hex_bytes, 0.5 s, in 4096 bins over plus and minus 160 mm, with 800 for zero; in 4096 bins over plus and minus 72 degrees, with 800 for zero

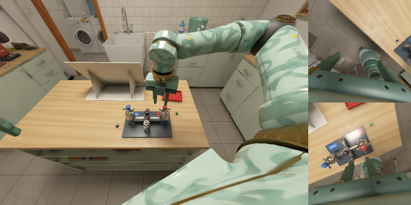R 28 324 295, 0 100 0, 98 0 -22, 34. L -430 258 99, 0 100 0, 89 0 45, 110. Base. Head -27 48. Camera 539, 0 75 67, 100 0 0

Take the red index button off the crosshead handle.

8D98B69078047FE8EAB10800800800800800800000800800800800800
